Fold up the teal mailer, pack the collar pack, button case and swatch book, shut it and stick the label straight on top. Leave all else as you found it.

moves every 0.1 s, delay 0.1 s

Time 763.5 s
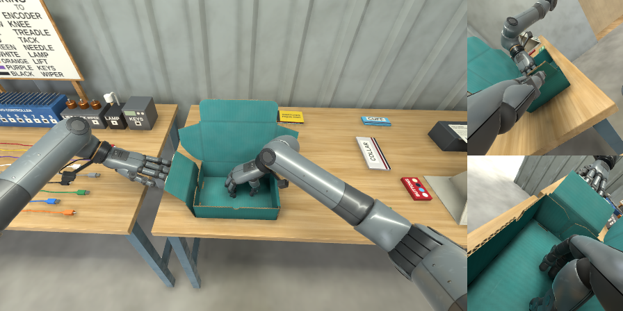C546 R507652354499600500400499504042t516517623i526576625m506576624r485576621e584599286 L432635352517599501402517496026t559397574i533357597m506351607r478356597e387587267 E500546

L528492500499500504500m500496494
L530495501500500504500m500495493
Rt501504500 L529499501500500504500m500495493e503498508
Ri500498500 L527503500500500504500m500495493
L525506501500500503500m500496493
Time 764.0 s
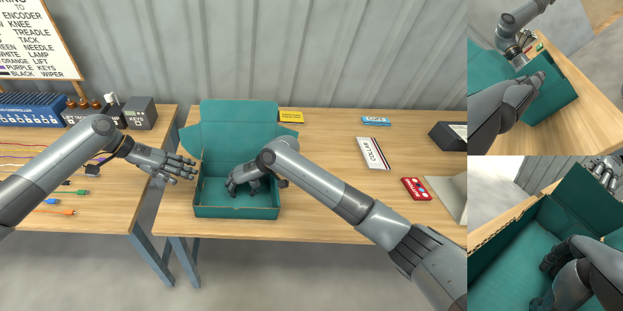C546 R507652355500600500400500504042t516517624i526576625m506576624r485576621e584599286 L447631351508600500400508495027t558397574i533357596m506350605r478356597e388586270 E500546

L523509501500500502500m500496492
Rt501505500 L509505501m500496492
L487495502500501499500m500500497
L470491502500501497500m500496493
Rt502504500 L463495503500500496500m500499499
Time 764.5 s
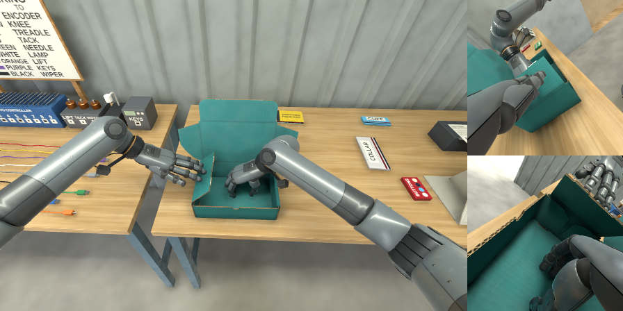C546 R506652354500600500400500504042t516518624i526577625m506576624r485576621e584599286 L449631351507600501400507496029t558397574i533357596m506346598r478356597e389586272 E500546

Ri500496499 L461501503499500495500
L461504503499500495500m500501503
L460508503500500493500
L460512504500500489500
Ri500499500 L470511503500500489500m500502503
